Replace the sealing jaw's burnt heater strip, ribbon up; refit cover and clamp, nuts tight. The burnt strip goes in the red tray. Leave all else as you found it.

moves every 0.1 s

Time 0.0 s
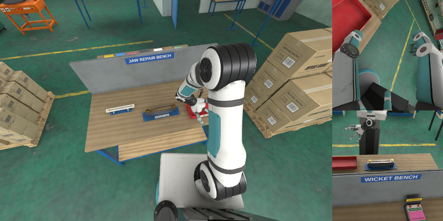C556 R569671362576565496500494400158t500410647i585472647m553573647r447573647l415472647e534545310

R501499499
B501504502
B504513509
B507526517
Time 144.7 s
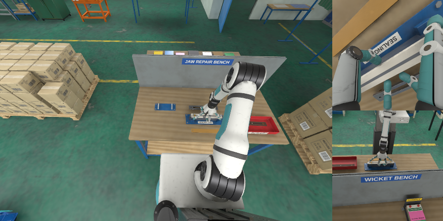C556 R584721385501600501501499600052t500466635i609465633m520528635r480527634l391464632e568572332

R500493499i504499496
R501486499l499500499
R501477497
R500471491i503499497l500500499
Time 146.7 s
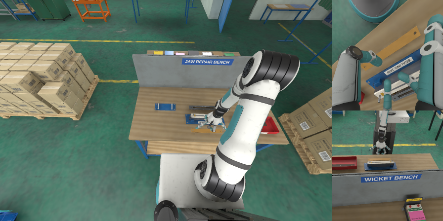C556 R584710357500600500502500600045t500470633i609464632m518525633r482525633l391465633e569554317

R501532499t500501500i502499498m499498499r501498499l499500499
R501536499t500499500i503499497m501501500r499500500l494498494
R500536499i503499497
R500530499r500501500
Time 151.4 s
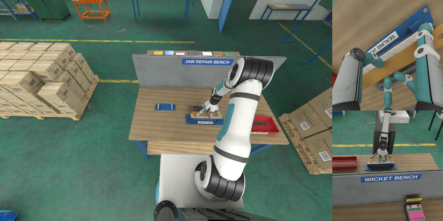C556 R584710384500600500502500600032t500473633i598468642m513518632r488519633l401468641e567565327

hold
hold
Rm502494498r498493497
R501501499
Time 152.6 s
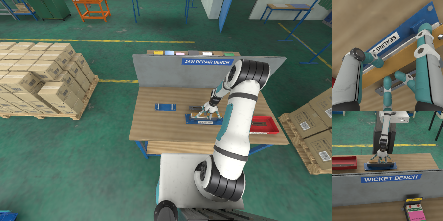C556 R584715384500600499502501600033t500473633i598468642m514518633r486518633l401468641e568568330

R500505499
R500505499
R500504499
R500504499
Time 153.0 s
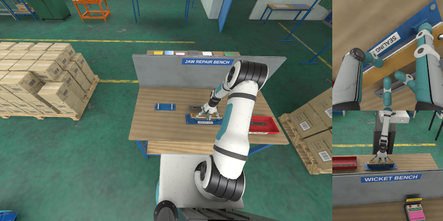C556 R584718385500600499502501600033t500473633i598468641m514518633r486518633l401468641e568570331

R501504499
hold
R500499499
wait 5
Rm500495498r500495498
Rt500505497i501500499m500498499r500497499l499500500
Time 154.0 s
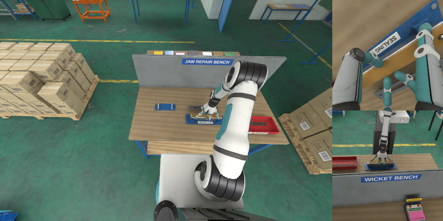C556 R584718385500600499502501600033t500473633i598468641m514518633r486518633l401468641e568571331

Rt500499500i501500500m500499500r500499500
Rm500501500r500501500
Rm501501500r499501500
Rt500498500m501502500r499502500l501500501
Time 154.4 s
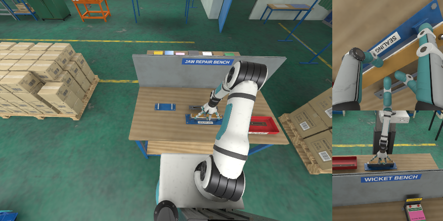C556 R584718385500600499502501600034t500472633i598468641m515519633r486519633l401468641e568571331

Rt500496500i507498495m503505500r496505500l493498495
Rt500494503i510497492m505508501r495508501l491497493
Rt500492506i509497493m506509505r494509505l491497492
Rt500494506i509497492m505508506r495508506l493497494
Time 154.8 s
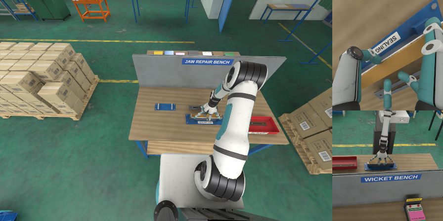C556 R584718385500600499502501600052t500464638i607465634m520527636r480527636l395466636e568571331

Rt500497503l493497494
Ri505499496l493498494
Rl496499496
Rl497499497
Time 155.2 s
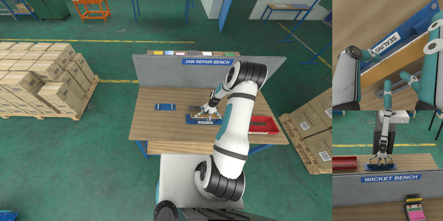C556 R584718385500600499502501600058t500463639i613464629m522530639r478530639l389464631e568571331

hold
R500495499
R500489499
R501481500
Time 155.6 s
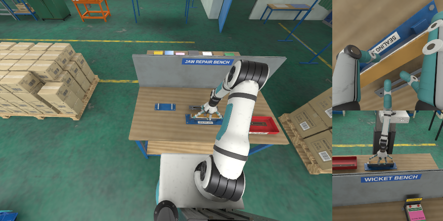C556 R584715384500600499502501600059t500463639i613464629m522530639r478530639l387463629e568569330

R501474504
R501473514
R501477527
R501485539
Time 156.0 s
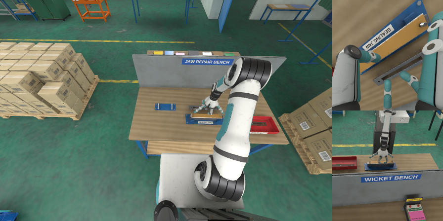C556 R584705393500600499502501600059t500463639i613464629m522530639r478530639l387463629e566566329

R502492545501500500500
R502497543
R501500537
R501502526
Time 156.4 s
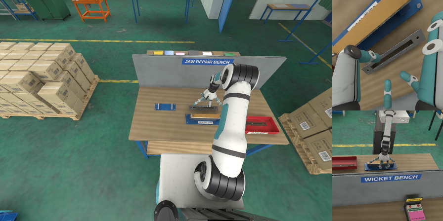C556 R585705410500600499502501600059t500463639i613464629m522530639r478530639l387463629e566575334

R501504516
R501503508
hold
R500500499
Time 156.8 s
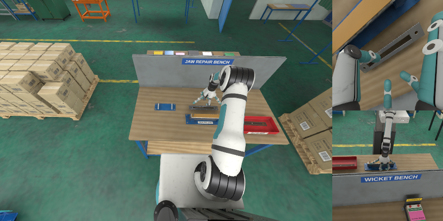C556 R585706414500600499502501600059t500463639i613464629m522530639r478530639l387463629e566579336

hold
hold
R500502499
R500508499
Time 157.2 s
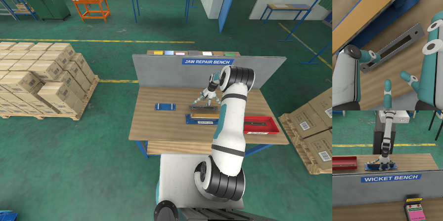C556 R585707414500600500502500600059t500463639i613464629m522530639r478530639l387463629e566580337

R500517499
R500526499
R500532498
R500533498
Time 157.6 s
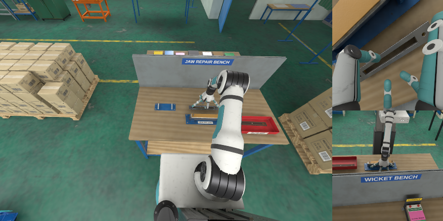C556 R585719414500600500502500600059t500463639i613464629m522530639r478530639l387463629e566587339

R500529499501499500500
R500523499
R500516499
R500514498
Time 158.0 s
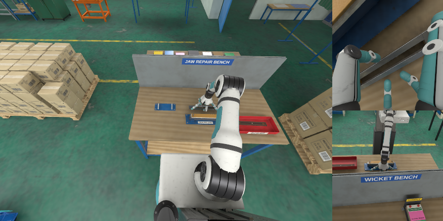C556 R585728413500600500501500600059t500463639i613464629m522530639r478530639l387463629e567594342

R500512499
R500510499
R500506499
hold
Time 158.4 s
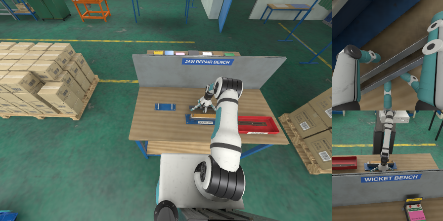C556 R585732413500600500501500600059t500463639i613464629m522530639r478530639l387463629e567598342

hold
hold
Rt500504495m498497495r502497495
Rt500505493m497496494r503496494
Rm497496495r503496495
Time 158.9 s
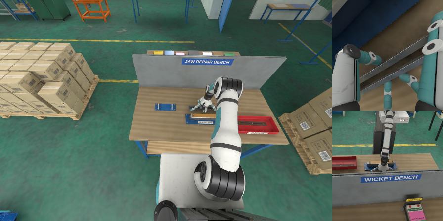C556 R585732413500600500501500600050t500467634i613464629m519527634r481527634l387463629e567598342

Rm497496498r503496498
Rt500499503m497496499r503496499
Rt500497505
Rt500502501m500499498r502497498l501500501
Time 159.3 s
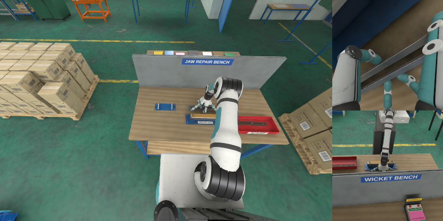C556 R585732414500600500501500600046t500465637i613464629m517524633r483524633l387463629e567598342

Rt500509496i497500503m498496496r504494496l504502504
Rt500514492i494501505m495493494r506492494l506502505
Ri493502506r506491494l506502505
Rt500512493i494502505m495492496r506490495l506502505
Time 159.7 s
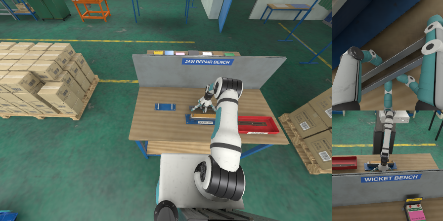C556 R585733413500600500501500600042t500468635i608465634m515523631r485523631l393465634e567598342

Rt500512492i494502505r505490495l506502505
Ri494502505l506502505
Ri494503505m496492496l506503505
Rl506503504
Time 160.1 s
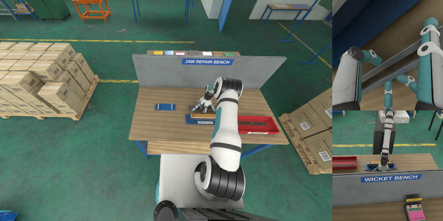C556 R585733413500600500501500600041t500468634i603465637m515523631r486523632l397465638e567598342

hold
hold
Rr504489494l506504504
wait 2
R500492499t500511493m497491496l506504504
R500487499
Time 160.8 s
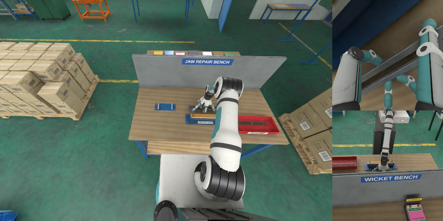C556 R584731413500600500501500600041t500468634i602465638m515523632r486523632l402466640e567597342

R501481499
R501476498m496491495r504488493l506504504
R501467500
R500462498
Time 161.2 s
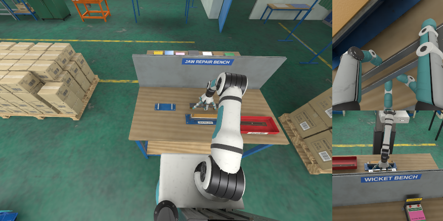C556 R585721413500600501501499600041t500469634i602465638m515523632r486523632l405466642e567590340

R499459492
R499461483
R500471471
R500482460
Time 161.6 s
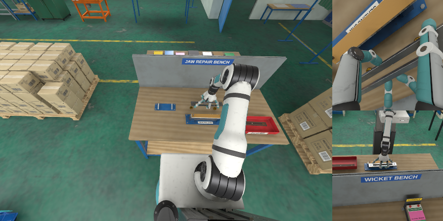C556 R585708404500600501501499600041t500469634i602465638m515523632r486523632l405466642e566575334

R499492453499501500500
R498497453
R498503460
R499507470
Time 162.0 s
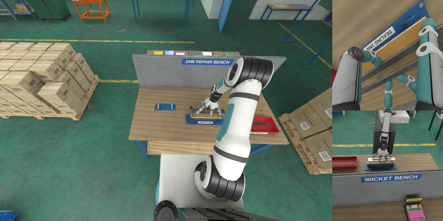C556 R584708387500600500502500600041t500469634i602465638m515523632r486523632l405466642e567564328

R500509483
R500508493
R500504499
Rt500510494m497490494r504487492
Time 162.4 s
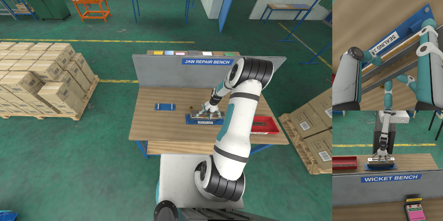C556 R584712384500600500502500600041t500469634i602465638m515523632r486523632l405466642e567565328

hold
hold
R500499499
R500501499
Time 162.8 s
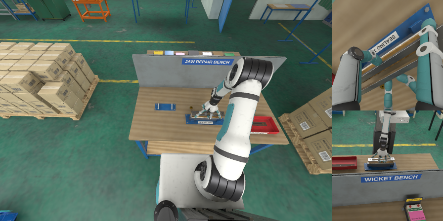C556 R584712384500600500502500600041t500468635i602464638m515523631r486523632l405466642e567565328

R500503499
R500504499
R500504498
R500503498
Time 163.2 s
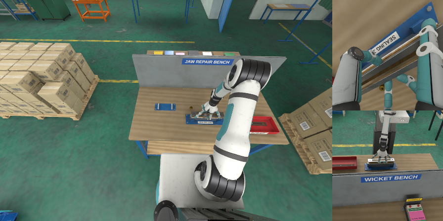C556 R584714384500600500502500600041t500468635i602464638m515523631r486523632l405466642e568567329

R500503499
R500503499
R500504499
R500504499m497491495r503486492
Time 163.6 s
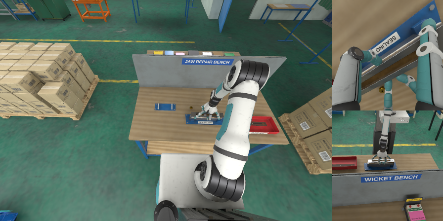C556 R584717384500600500502500600041t500468635i602464638m515523631r486523632l405466642e568569330

R500504499
R500503499
R500501499
hold
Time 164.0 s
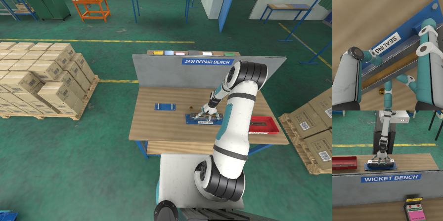C556 R584719384500600500502500600041t500468635i602464638m515523631r485523632l405466642e568570331

hold
hold
R501498499
R501499499
R501499499
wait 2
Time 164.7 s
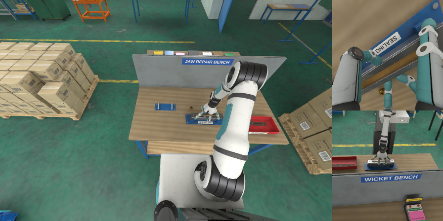C556 R584719384500600500502500600041t500468634i602464638m515523631r485523632l405466642e568571331

R500501499t500505498i499501501m499495498r502493496l502502501
Rt500500501i501500500m500499500r500499500l500500501
R500500498t500499501m500501500r499500500l500501500
Ri500501500m501501500r499500500l501501500
Rt500500501r499500500l506503503
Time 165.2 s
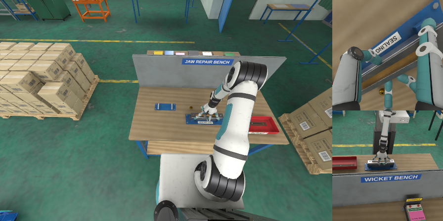C556 R584719384500600500502500600045t500467636i602464638m516525632r485525632l406464642e568571331

Rt500499502m501500500r499500500l501501500
Rt500495505i502500499m503503504r496503502l497502498
Rt500495505i509499493m506506508r493507507l489501493
Rt500497502i508501494m507507509r492507508l483500489
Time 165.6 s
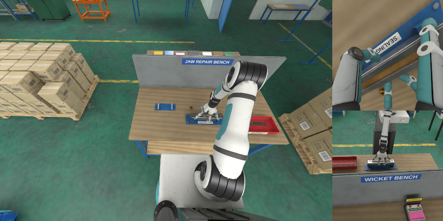C556 R584719384500600500502500600056t500462641i604464636m520529638r480529637l405465642e568571331

Rt500500499i510500492m504503504r495504505l480499485
Rm501500500r499500501l482500485
Rt500500499i504499496l491500492
R500495499i502499498l495499495
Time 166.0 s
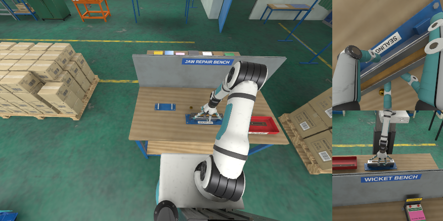C556 R584719384500600500502500600059t500463639i612464630m522530639r477531640l390466632e568571331

R500488499l497498497
R500479499l496497496
R500471499l496498496
R500469499l498499498
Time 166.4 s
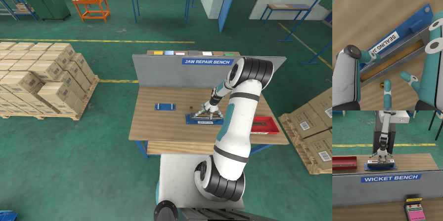C556 R584710384500600500502500600059t500463639i613463629m522530639r477531640l387463629e567565328

R501473499
R500482499
R500492499
R500497499
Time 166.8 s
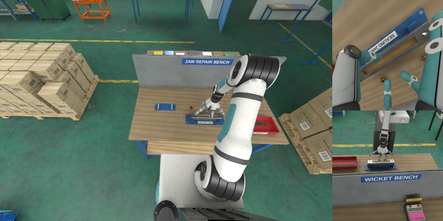C556 R584704384500600500502500600059t500463639i613463629m522530639r477531640l387463629e566560324

hold
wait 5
Rt500497501i499500501m501502501r499501501l501500501
Rt500485507i493502506m508511507r492511506l508502506
Rt500467510i483506513m519527510r481526510l517506513
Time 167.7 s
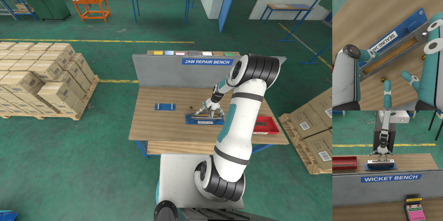C556 R584704384500600500502500600076t500453644i609464632m527537644r473537644l392465633e566560324

Rt500458507i477508515m524533507r477532507l523508515
Rt500465500i479507512m523531500r478531500l520507511
Rr486519497
Rt500491498
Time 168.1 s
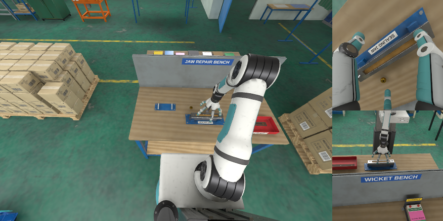C556 R584704384500600500502500600158t500413647i587472646m552571647r448571647l414472646e566560324

Rt500496499
hold
R497499501t500511500i497501500m498498500r502498500l504501500
R493499506500498500500t500513500i493502500m496495500r504495500l507502500
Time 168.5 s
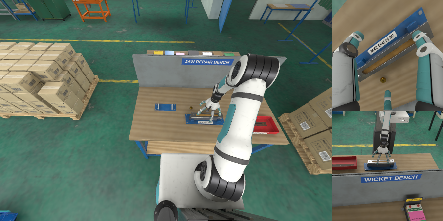C556 R583703385500600500501500600157t500416647i584473647m552571647r448571647l417473647e566560324

R487499513500496500500t500511500i491503500m494492500r506492500l509503500
R480499521500495500500t500507500i490503500m494491500r506492500l510503500
R473499529500493500500t500505500i490503500m494491500r506492500l510503500
R467500535500491500500t500504500i490503500m494492500r506492500l510503500
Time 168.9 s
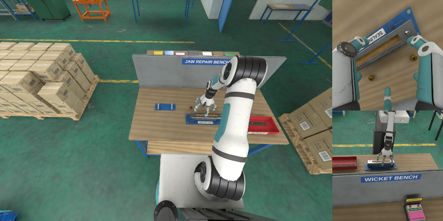C556 R574703395500600499492501600132t500427647i571477647m544560647r456561647l429477647e561564328

R465501538501491501500t500504500i490503500m493491500r506491500l510503500
R464504537501491501500t500505500i490503500m493491500r506491500l511504500
R469509533501492500500t500506500i489503500m493491500r506491500l511504500
R477517524500494500500t500507500i489504500m493491500r507491500l511504500
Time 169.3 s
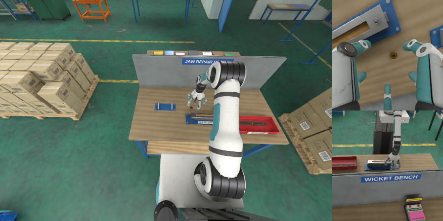C556 R560707410500600500480500598111t500433647i559481647m536549647r463550647l442481647e554573335

R486521514500496500500t500507500i489504500m493491500r507491500l511503500
R494518506t500508500i489504500m493491500r507491500l511503500
R499510502501499501500t500508500i489503500m493490500r507491500l511504500
R501504499t500508500i489503500m493490500r507491500l511504500
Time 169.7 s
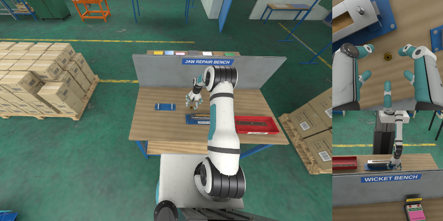C556 R557713413500600499477500597086t500443647i546485647m528539647r471540647l455485647e552580339

Rt500509500i489504500m493490500r507490500l511504500
Rt500510500i489504500m493490500r507490500l512504500
Rt500511500i489504500m493490500r507490500l512504500
R501500499t500511500i490503500m497495500l507502500
